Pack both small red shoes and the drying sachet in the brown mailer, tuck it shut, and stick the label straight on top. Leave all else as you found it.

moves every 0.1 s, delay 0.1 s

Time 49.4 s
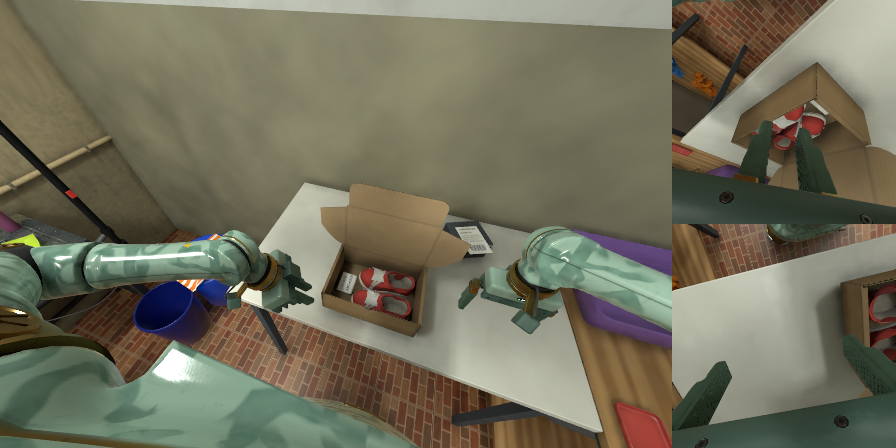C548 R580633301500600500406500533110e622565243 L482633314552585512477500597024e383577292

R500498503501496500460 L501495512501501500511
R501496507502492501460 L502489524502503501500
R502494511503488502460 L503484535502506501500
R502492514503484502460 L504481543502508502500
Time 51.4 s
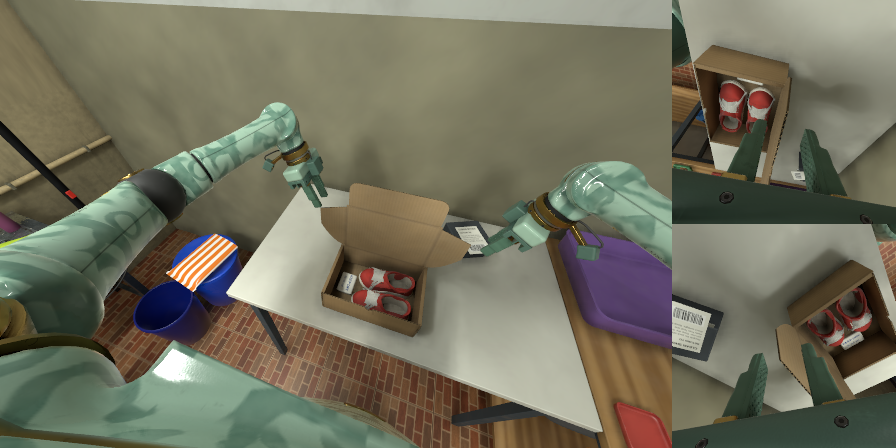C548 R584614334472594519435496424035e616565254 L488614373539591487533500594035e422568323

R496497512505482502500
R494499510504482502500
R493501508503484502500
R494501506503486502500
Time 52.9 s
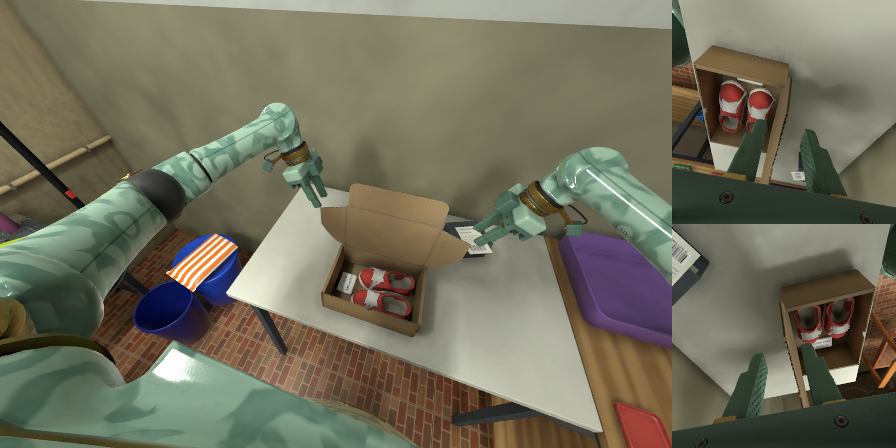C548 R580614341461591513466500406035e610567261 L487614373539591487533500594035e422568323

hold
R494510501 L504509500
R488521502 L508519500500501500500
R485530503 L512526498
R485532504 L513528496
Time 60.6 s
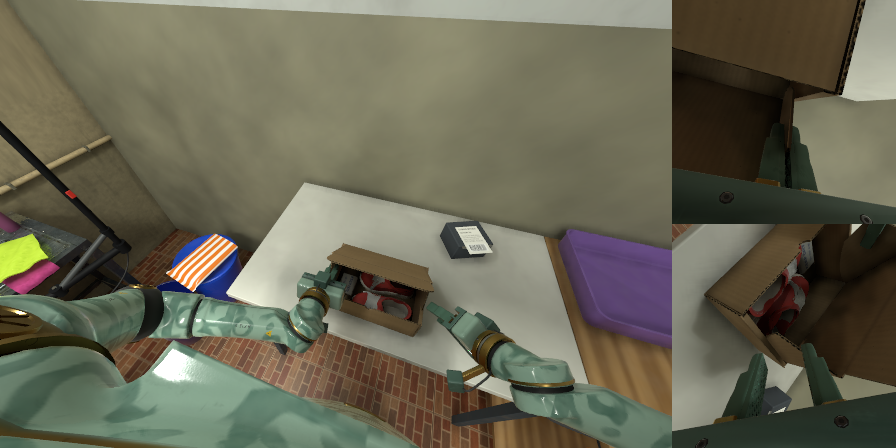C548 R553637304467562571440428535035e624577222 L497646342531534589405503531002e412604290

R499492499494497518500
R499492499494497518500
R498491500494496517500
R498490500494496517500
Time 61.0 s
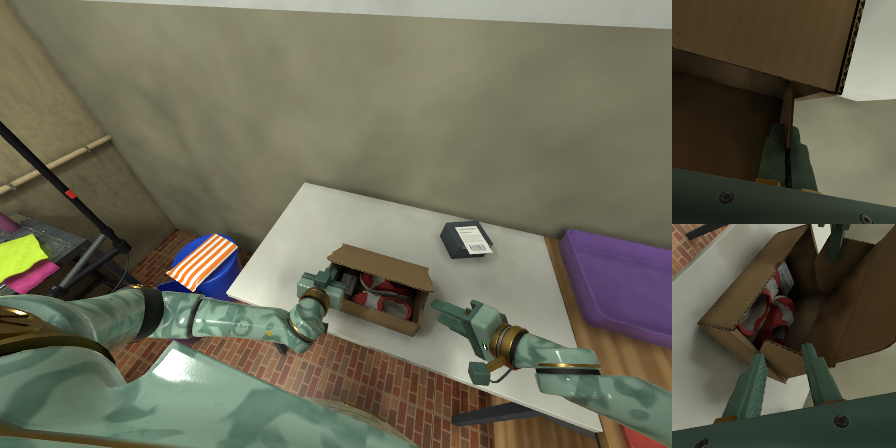C548 R552634304448557563459418540035e627570223 L497646342531534589405503531002e412604290

R498490501494497517500
R498489501494497517500
R498489502494497517500
R498489502494497517500
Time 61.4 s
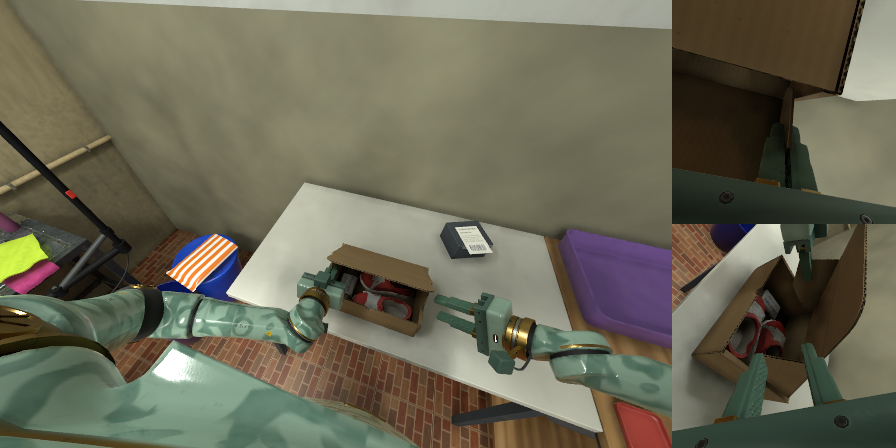C548 R552629304431547556478414546035e628559232 L497646342531534589405503532002e412604290

R497489501494497517500e497488517
R497488501494497517500e496494514
R498489500494496517500e496499511
R499488501494496518500e496504509
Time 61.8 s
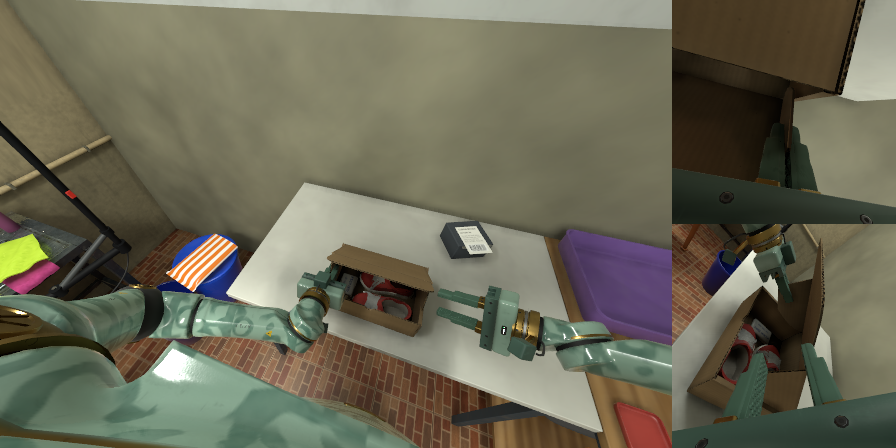C548 R551626305420535550496415553035e627556237 L497647342531534589405503532002e412604290

R499489501494497518500e496506508
R498488501494497517500e496506507
R498489501495497514500e496506506
R499492501497498511500e496505506
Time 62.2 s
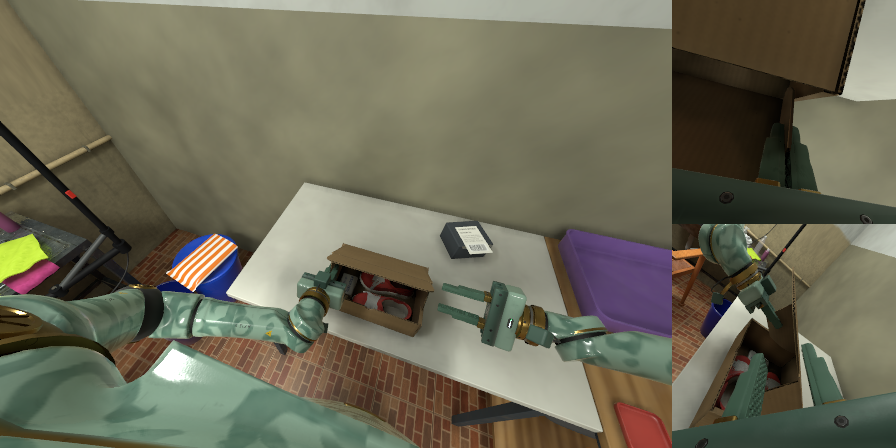C548 R551620306411515542516423562035e625558241 L497647342531534589405503532002e412604290

R500495500498499508500
R500497500499500505500
hold
hold
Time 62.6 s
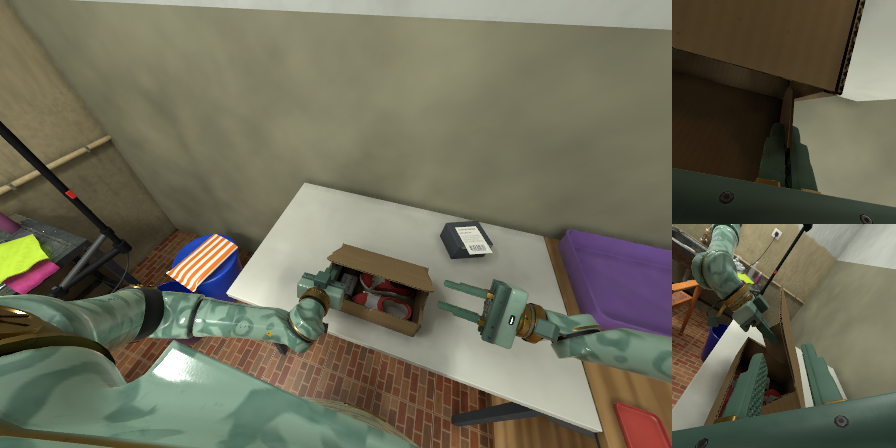C548 R550618306409507541523427564035e624559242 L497647342531534589405503532002e412604290

hold
R491501503
R482502507
R478502509
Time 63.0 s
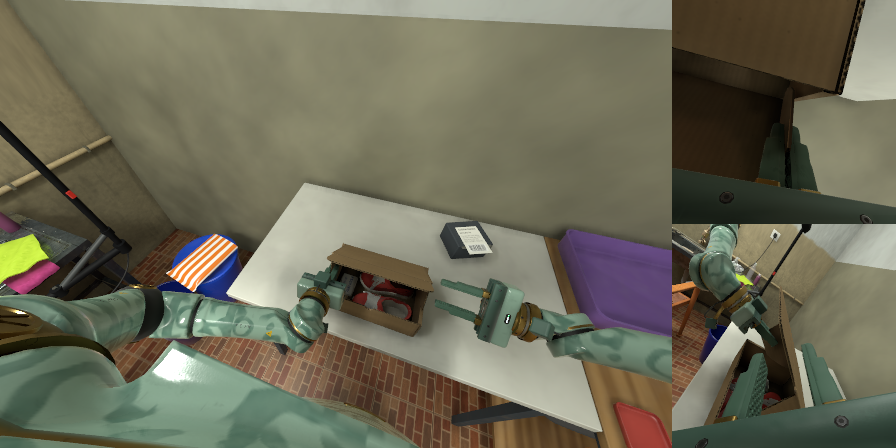C548 R547619308409507541523427564035e623561245 L497647342531534589405503532002e412604290

R481502508
R489501504
hold
hold
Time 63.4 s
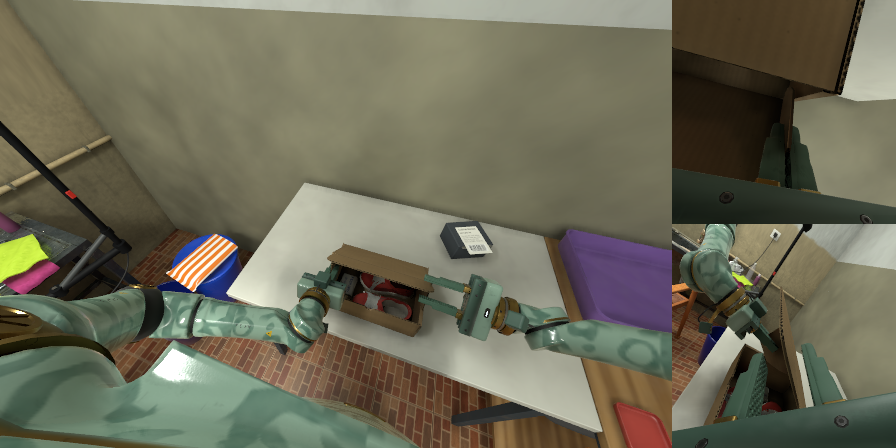C548 R541619310409507541523427564035e621562247 L497647342531534589405503532002e412604290

R500500500500501500465
R500500500
hold
hold
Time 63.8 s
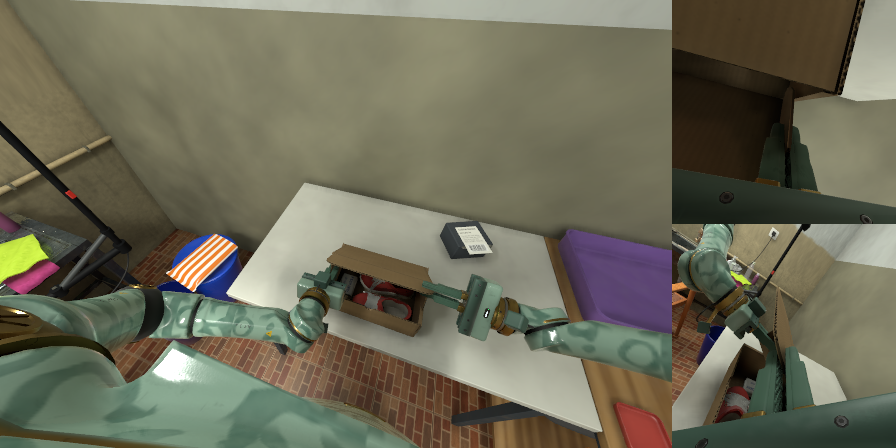C548 R542619310409507542524427564002e621562247 L497647342531533589405503532002e412604290

L500499500501500500533
hold
hold
L500500499
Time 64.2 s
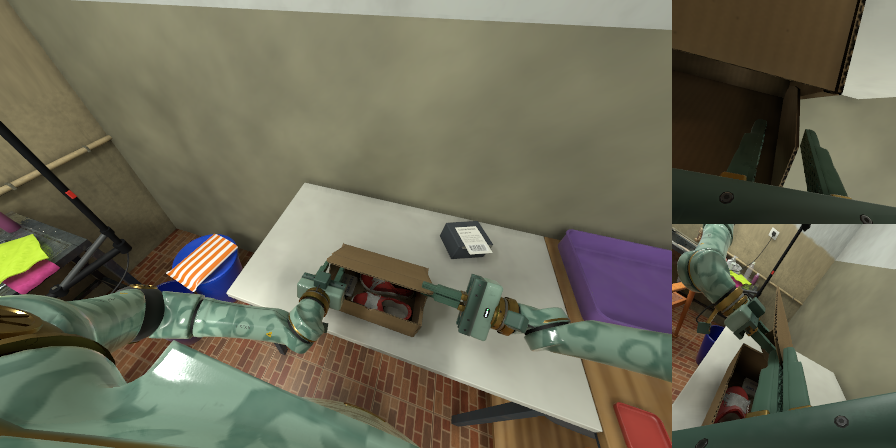C548 R542619310409507542524426564002e621563247 L497647343531532590405502532035e412604290

L499499497
L496496489
L492491480499501500500
L485485476498504503500
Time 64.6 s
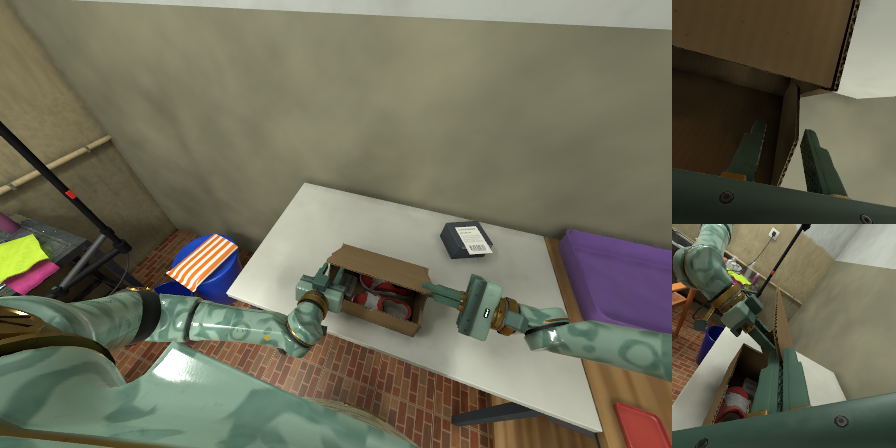C548 R541619310409507542524427564002e621563247 L496646339531532589405503532035e411604289

R500500499 L478480478497508506500
R500501498503500499500 L473478484496512508500
R499503497507500497500 L471477491495514510500e459456514
R499505496511500495500 L475476496495515511500e464452515
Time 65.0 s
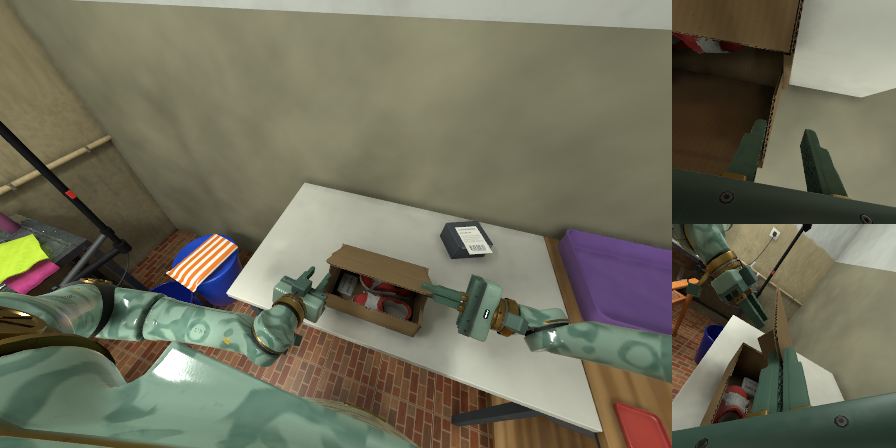C548 R541620309409506542522423560002e622564246 L485636331541542581412494547035e393591291

R499507495515500494500 L482477499495515511500e471454512
R499507495517500493500 L491480501495515511500
R499508495518500493500 L498484503494515511500
R499508496518500493500 L504486506494515511500
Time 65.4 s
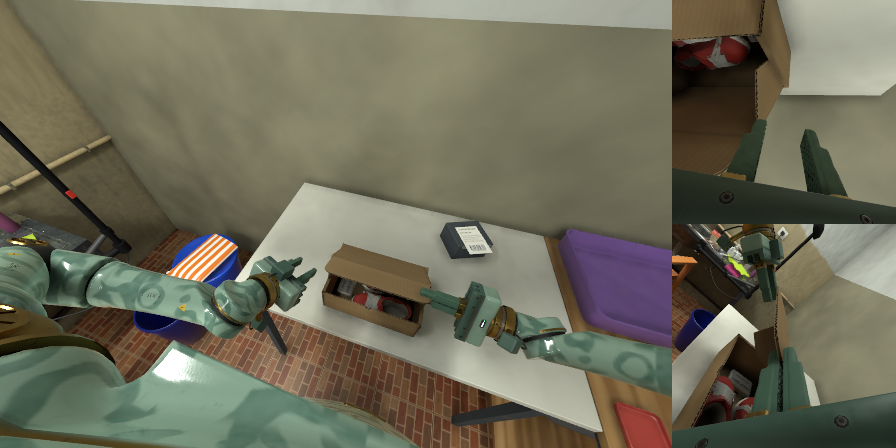C548 R541623307410504543515410540002e621569243 L480627331549555567426485566035e384574295

R499509496519500493500 L507487507495515511500
R499509497519500493500 L510486507495516510500
R499509498519500493500 L511487507494515510500
R500508499519500493500 L513489507494515511500
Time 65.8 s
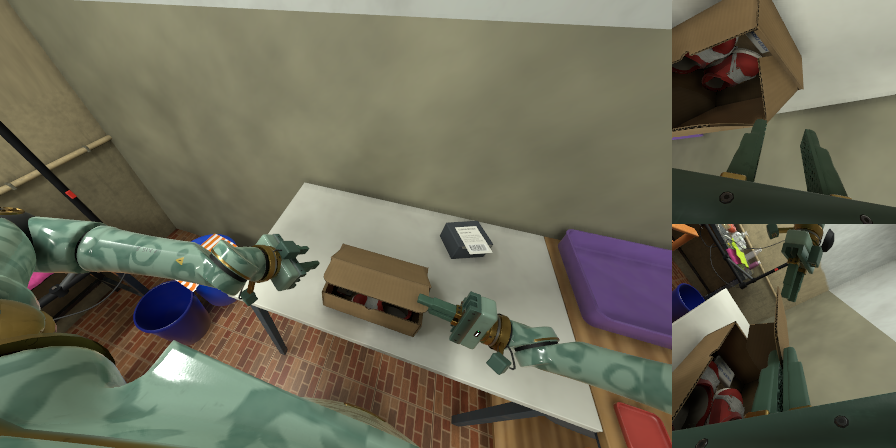C548 R540627306410501543505401514002e620574241 L484621334553568551446481582035e385566301

R500509499518500493500 L515491505494515511540
R500509499519500493500 L519492504494515511540
R500509499519501493500 L523494502494515511540
R500509500518501493500 L530498500495515511535
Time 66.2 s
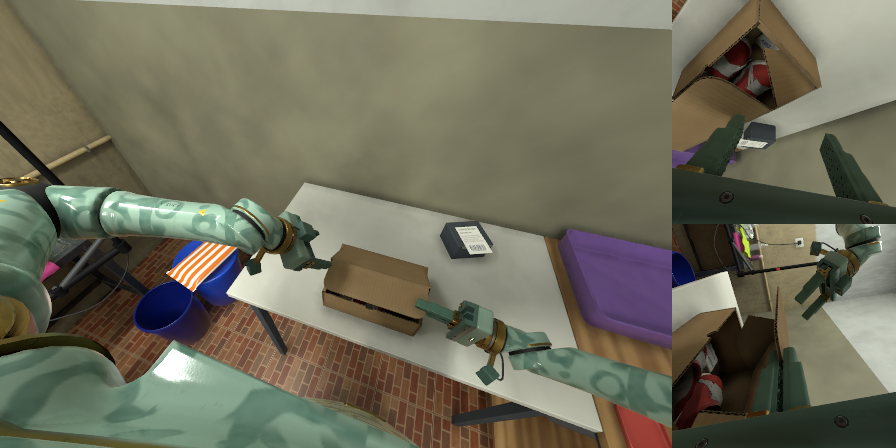C548 R540631306410498543496401486002e618580239 L492618336550580533469482593090e394561311

R501509501518501493500 L535502498495515511500e543494530
R501509502519500493500 L537505496494515511500
R501508502519500493500 L538505495494515511500
R501508503518501493500 L538506495494515511500
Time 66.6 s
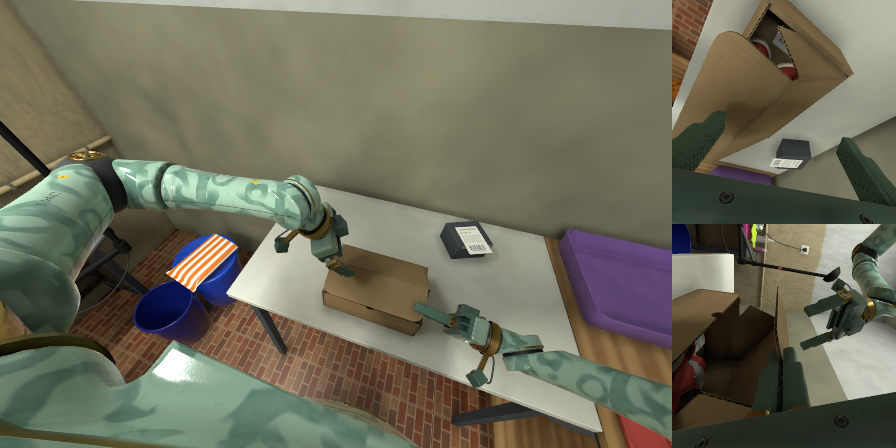C548 R540635306409495542487409460002e614585239 L508620334542590515494486599110e414559323

R501508503518501493500 L537506495495515511500
R501508503518501493500 L536506495495515511500
R501507504518500493500 L533509495495515511500
R501507505518500493500 L526515494495514510500
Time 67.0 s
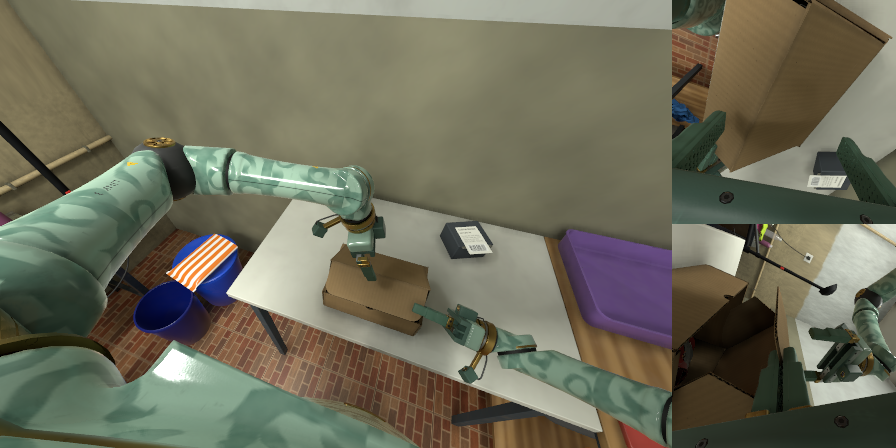C548 R541638308409492541479425438002e611589240 L524623332527596499518496598110e437558328

R501506505518501493500 L519519493495513509500
R501506505517501493500 L511518494497510507500
R501505504514500494500 L506514496498507505500
R501503503510500495500 L503507498
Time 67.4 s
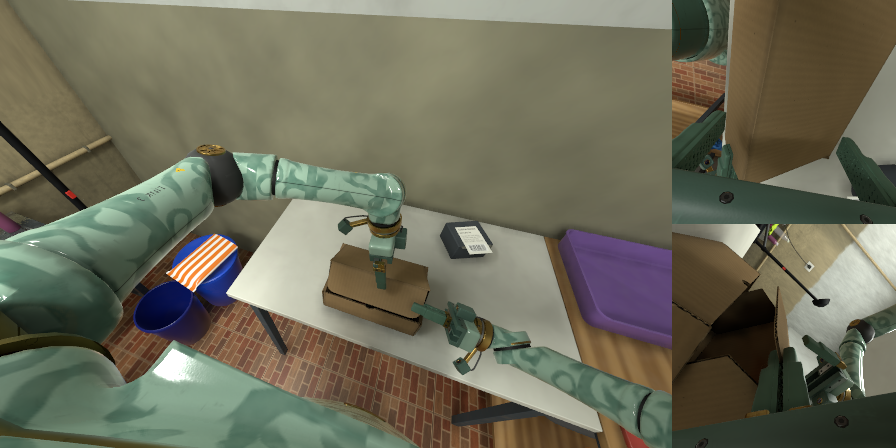C548 R541640310408491539473442423002e608592241 L529630330516598491533504594110e449561327

R500502502506500497500 L501502499
R500501501503500498500
hold
L500499500500500500500
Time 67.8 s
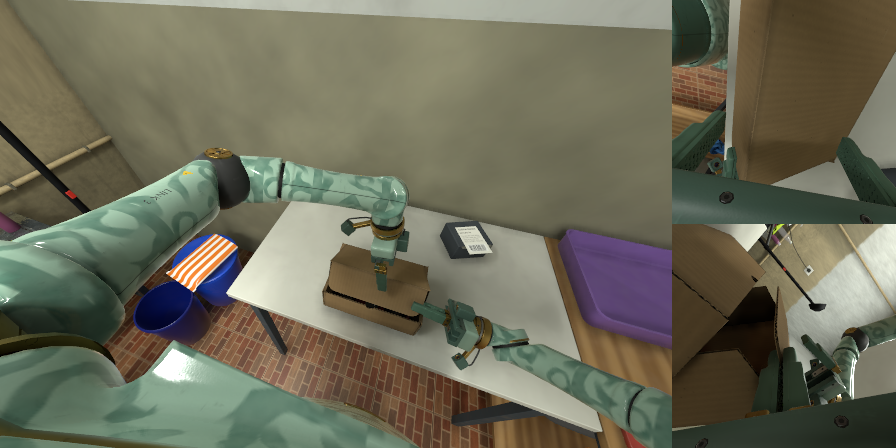C548 R542641310408490538471449419002e606593242 L530632330515598490534505594110e451562327

hold
L500501500
L499509499499500500500
L499516497498500501500
L499519497
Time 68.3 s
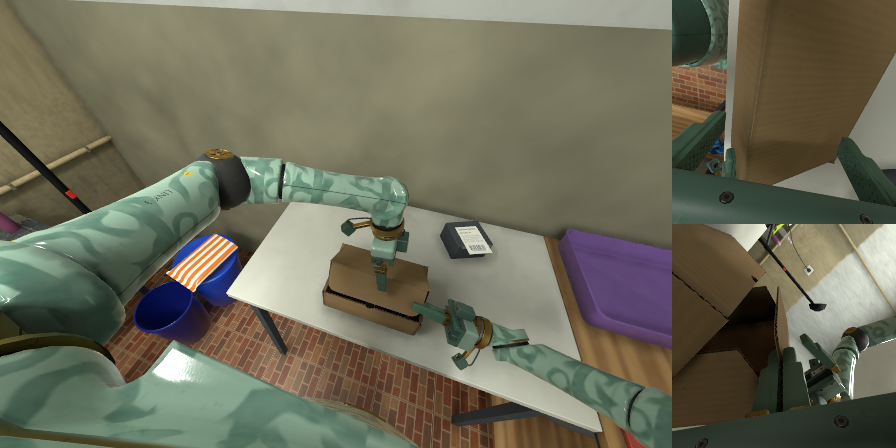C548 R542641310408490538471449419002e606593242 L530634330515598489534506594110e452564326

L499517498499499500500
L498515498499499500500
L499511499
L500506499
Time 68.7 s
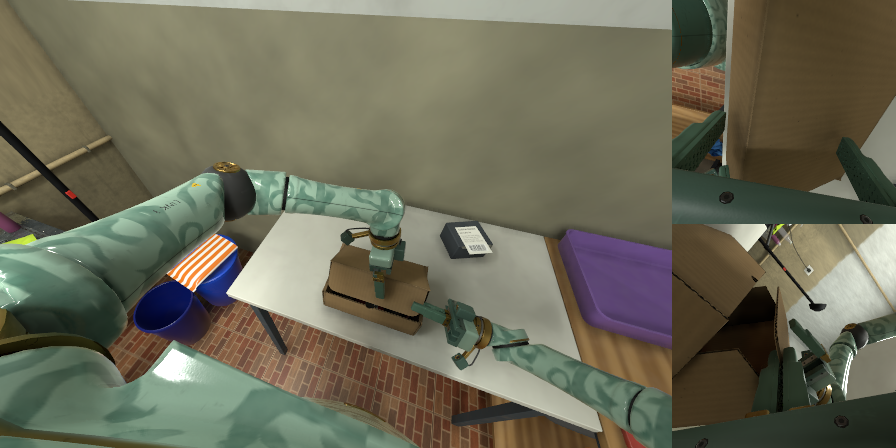C548 R542641310408490538471449419002e606593242 L529641329514598487533508594110e453567325

R500500500501501499513
hold
hold
hold
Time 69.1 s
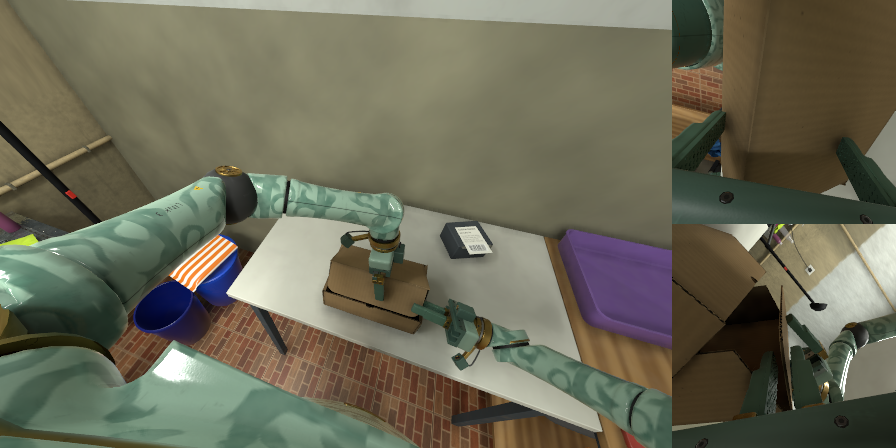C548 R542641310408490539471450419015e606593241 L529642329514598487533508594110e453568325

R501500499
R508501496
R516502493
R519503492498499500500
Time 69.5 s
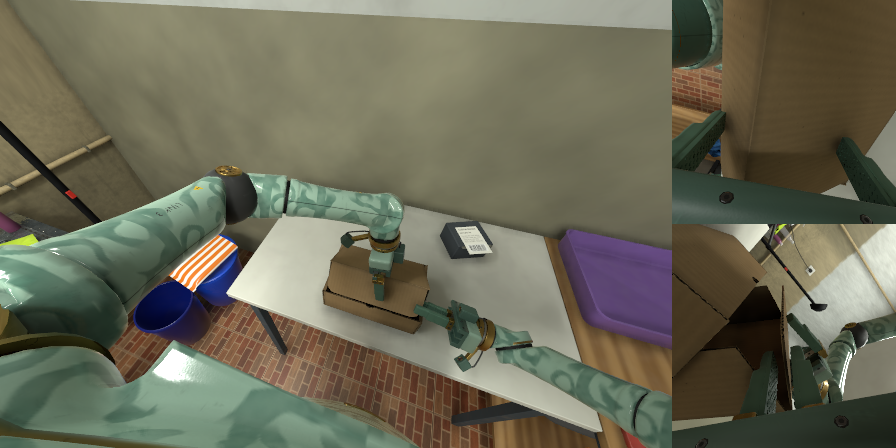C548 R546641309408491539470450419015e608593240 L530642329514598487533508594110e453568324

R517505494497499500500
R511512499492498498500
R505518503487496498485
R501519505487496498500
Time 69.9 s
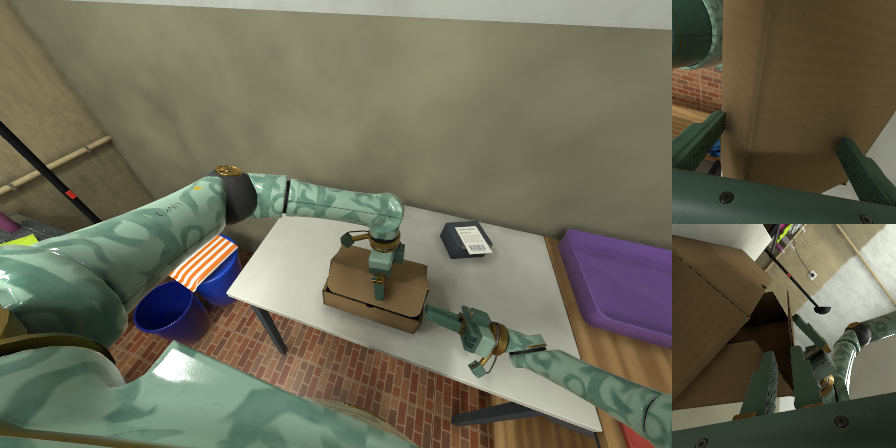C548 R551647308407497537472441424000e607592242 L529642329514598487533508594110e453568325

R500517504489497498500
R500513502492498498500
R499510501
R498509501
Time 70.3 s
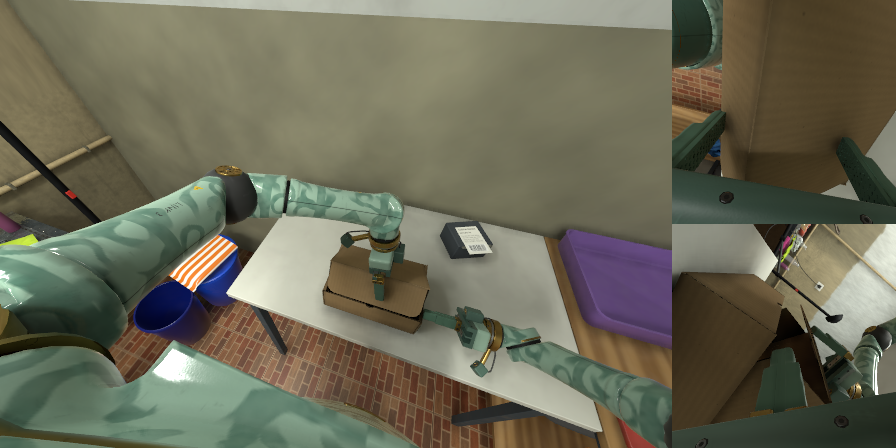C548 R551653309406503533473433430000e603594246 L529642329514598487533508594110e453568325

R497509501
hold
R499506500499500499500
hold
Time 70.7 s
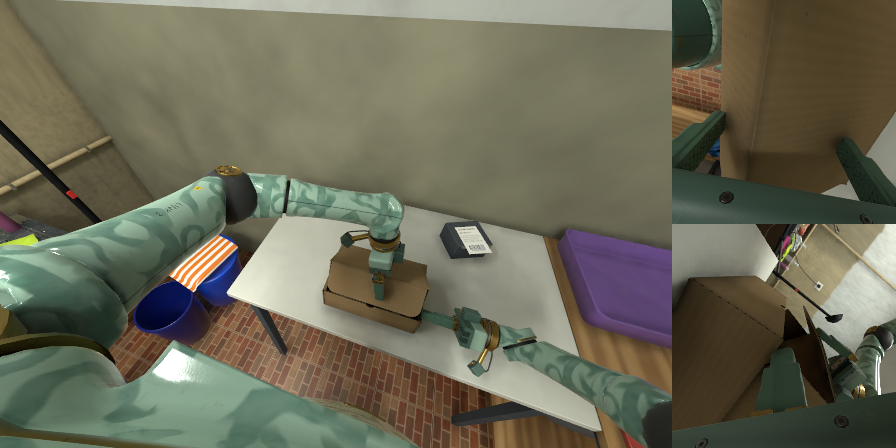C548 R550654310406501533474433430000e600595248 L529642329514598487533508594110e453568325

hold
L500501502501500500493
L501502504502500499500
L501503506503500499500
L502504507504500499490
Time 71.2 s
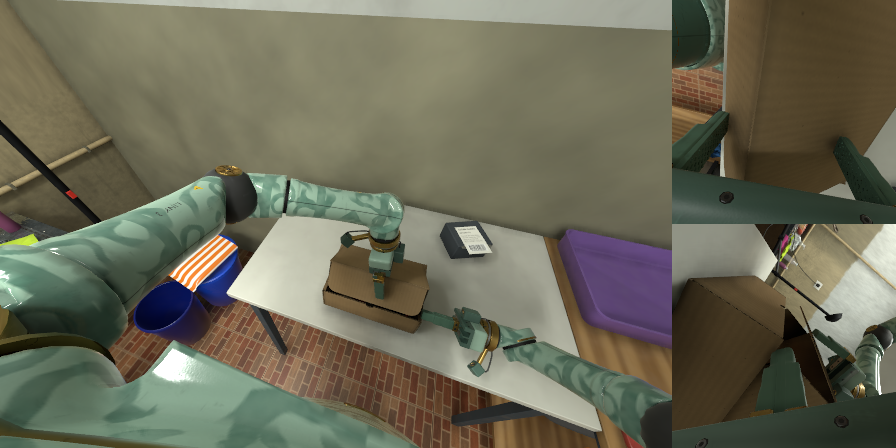C548 R550654310406501533475433430000e600595248 L530642329515598489533506594103e453568325

L502504507505500498500
L501505505506500497495
L501506503506500497500
L500506502506500498500
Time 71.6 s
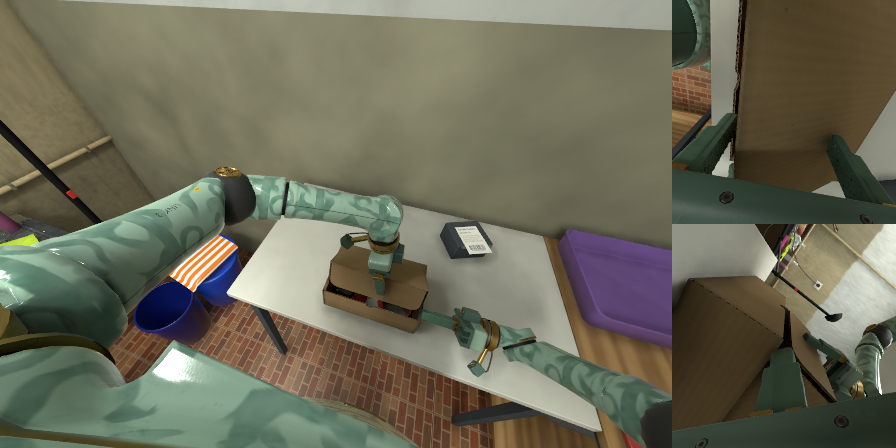C548 R550654310406501533474433430000e600595248 L530644331517598494533500594090e452569325

L500506501506500498500
L500506501505500498500
L499506500504500499500
L499507499503500499500
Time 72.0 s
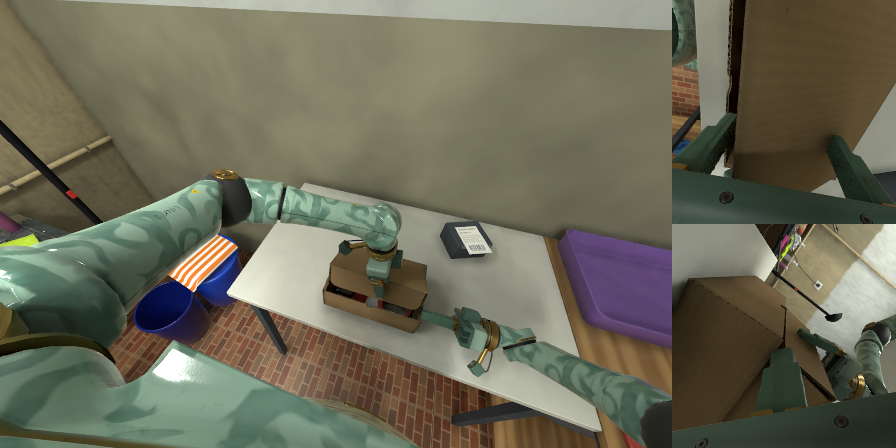C548 R550654310406501533474433430000e600595248 L530646331519598502533492594090e451570325

L499507499
L499507498500500500503
L499508498500500500500
L499508498500500500500
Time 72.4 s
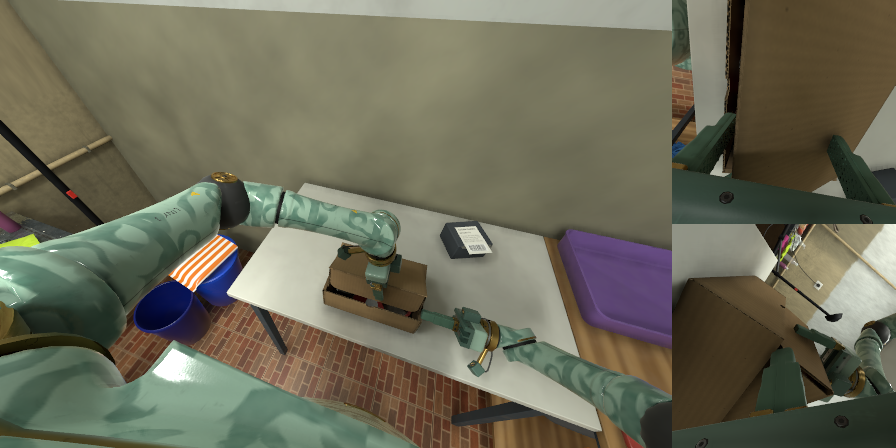C548 R551654310406501533474433430000e600595248 L530648330521598506533487594094e450572324

L498507498498500501500
L498506497495500502500
L498506496492500503512
L497505494490500503500
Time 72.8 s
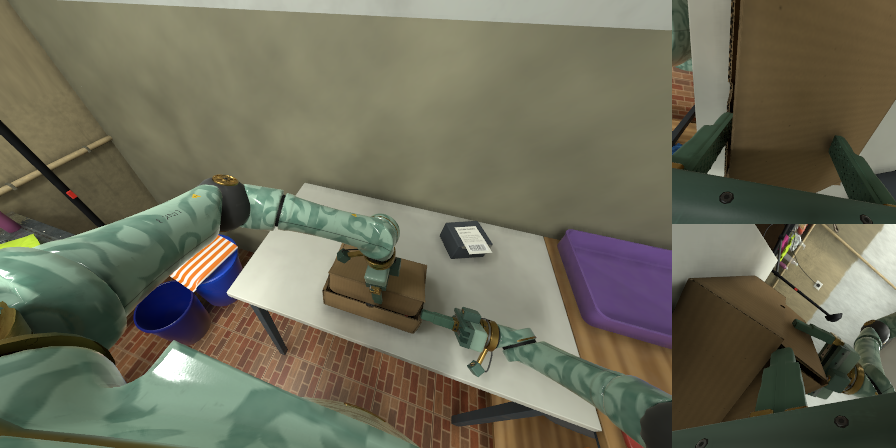C548 R550654310406501533475433430000e600595248 L529649329519598504533490594106e450572324

L497504493490500503504
L498505493491500503500
L498505495492500503500e507500499
L499505496494500502500
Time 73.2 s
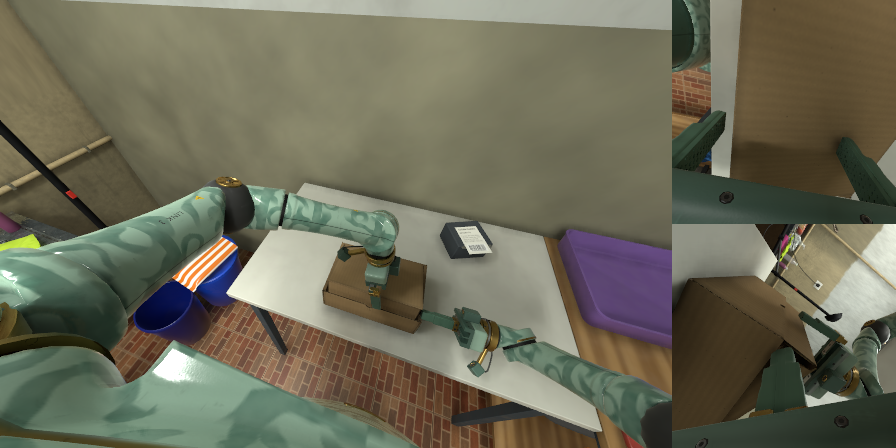C548 R550654310406501533475433430000e600595247 L529650327516598493533501594110e452573323

L499506497
L499507498498500501500
L499508498
L500508498
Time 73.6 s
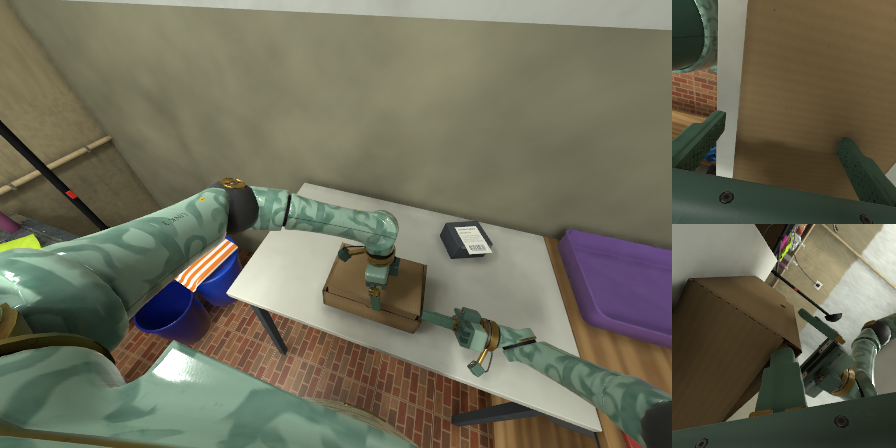C548 R550654310406501533475433430000e600595247 L528652327514598489533506594110e453574323

L500508499
L500507499
L500508499
L499510499
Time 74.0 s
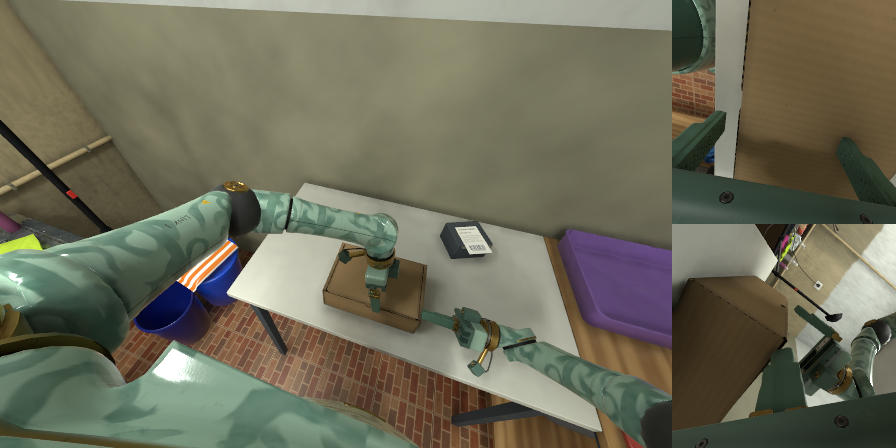C548 R551654310406501533474433430000e600595248 L529654327514598490533505594110e454574323

R500500501500500500500 L500500501499500500500
L500500500
R500501501
hold
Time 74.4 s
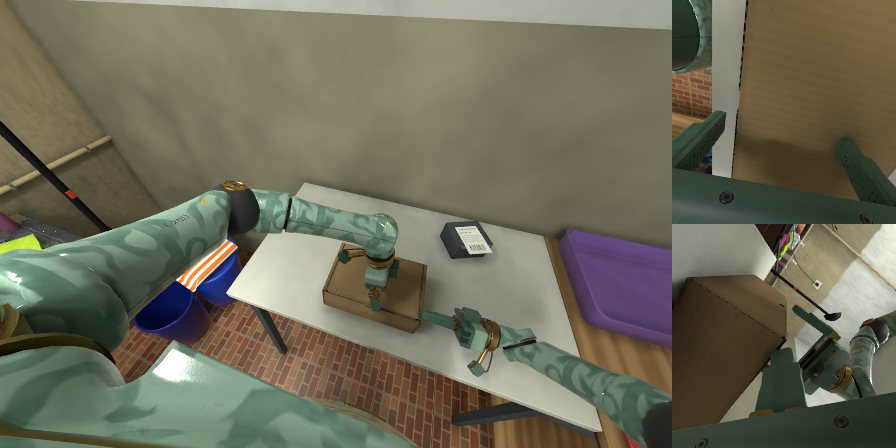C548 R550653309406500533475433430000e600595247 L528654327515598490533504594110e453574322

hold
hold
L500497499498500501500
L501494502
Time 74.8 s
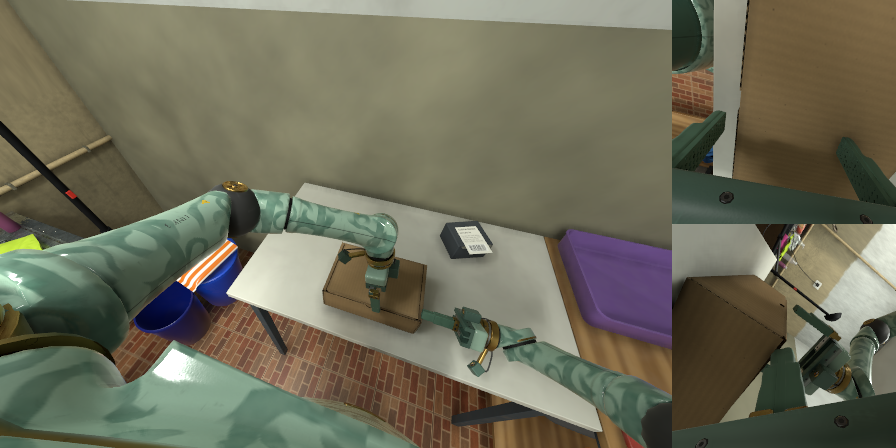C548 R550653310406501533475433430000e600595247 L529654327515598490533505594110e453574322

L503494507502501499500
L504497510506501497500
L504500510506500497500
L503503508505500498500
